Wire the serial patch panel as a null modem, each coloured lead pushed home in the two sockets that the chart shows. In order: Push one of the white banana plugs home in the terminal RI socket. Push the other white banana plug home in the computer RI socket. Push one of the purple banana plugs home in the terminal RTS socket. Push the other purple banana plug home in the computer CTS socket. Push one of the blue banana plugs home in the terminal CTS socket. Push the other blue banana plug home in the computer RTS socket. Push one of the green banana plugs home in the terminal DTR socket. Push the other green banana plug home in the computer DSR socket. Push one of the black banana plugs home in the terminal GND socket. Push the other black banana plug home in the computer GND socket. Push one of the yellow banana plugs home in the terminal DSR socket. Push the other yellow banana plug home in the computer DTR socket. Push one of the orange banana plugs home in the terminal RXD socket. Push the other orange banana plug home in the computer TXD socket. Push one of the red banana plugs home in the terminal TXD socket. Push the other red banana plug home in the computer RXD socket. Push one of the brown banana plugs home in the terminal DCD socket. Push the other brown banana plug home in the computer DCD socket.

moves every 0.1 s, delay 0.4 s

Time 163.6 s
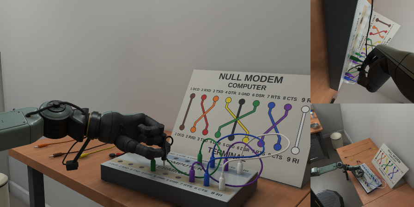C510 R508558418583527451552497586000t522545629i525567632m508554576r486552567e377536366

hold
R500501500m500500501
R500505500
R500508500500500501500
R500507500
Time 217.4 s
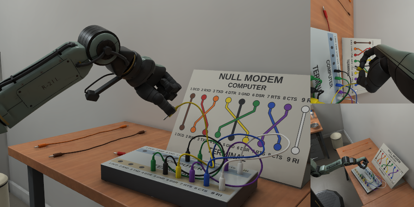C510 R515536438576565498511491599000t523544628i532566630m508554576r487552567e400534377

R523518494498499489500
R494519516499499493500
R468518533
R458520539t503514492i502488493
R460524537t502510495i501492496m500500499r500500499
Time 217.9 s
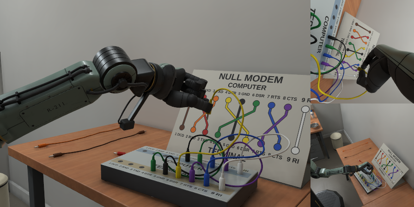C510 R536532425594533500502495600000t523544628i525567630m508554576r487552567e403533374

R469534528t502506497i501495498
R479541519t502507496i501495497
R488536510t502506497i501495498
R494525505t502507496i501494497m500500501
R497513502t502509496i502493496r500500501
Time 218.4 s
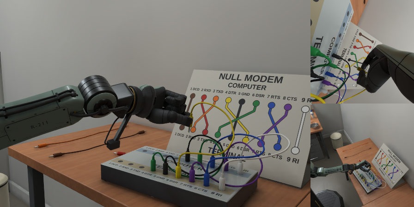C510 R523543440596527500501496600000t523544628i525566630m508554575r487552567e392535374

Rt501506497i501495497
hold
hold
R500501500499500497500
R500502500498499494500
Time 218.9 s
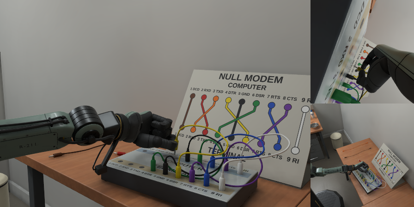C510 R516559446596527500501496600000t524544628i525567630m508554575r487552567e388536373

R499504499498499493500
R500503498498500493500
R500506499
R500507500500500498500
R500505500
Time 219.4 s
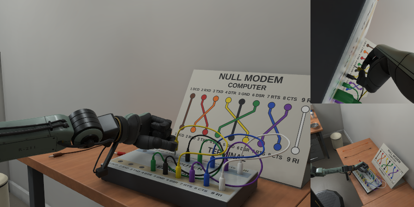C510 R517560446597523500500497600000t524544628i525567630m508554576r487552567e388536373

hold
hold
R500505500
R500509500
Rt502508496i502493496
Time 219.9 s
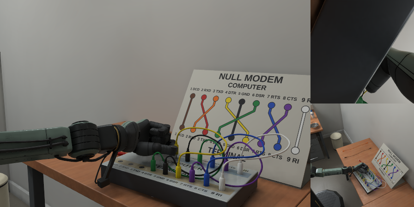C510 R517562446599516500500499600000t523544628i525567630m508554576r487552567e387536373

Rt501507497i501494497
R500500500t500502499i500498499
R500499500t499499500i499500500
R500498500t500499500i500501500
Rt500499500i500501500
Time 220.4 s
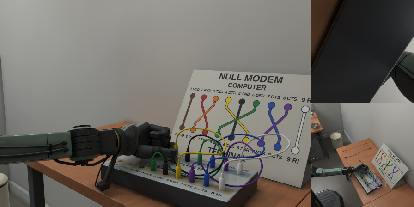C510 R517564446599516500500499600000t523544628i525567630m508554576r487552567e388536373

Rt500498500i500502500
Rt500496500i500503500
Ri500503500
Rt499498500i499504500m500499506r500498505
Rm500498509r500496508
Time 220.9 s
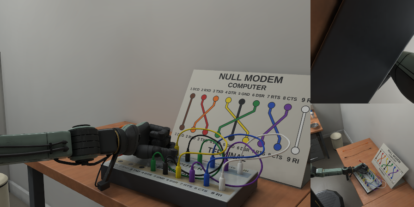C510 R517564446599516500500499600000t523542628i524568631m508554576r487552567e388536373

R500499500t499500501m500498509r500497508
R499496502500500502500m500500507r500499506
R499493502501499503500m500499504r500500505
R501491500501500504500t500501500m500500504
R502490500501501506500i500499500
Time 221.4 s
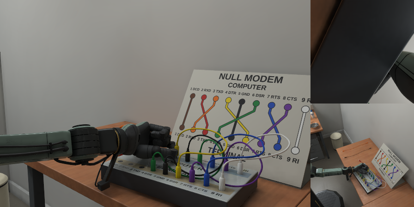C510 R517564446599516500500499600005t523539628i524573631m508553581r487550572e388536373

R502489501501501508500
R501492500501501506500
R500496499
hold
hold
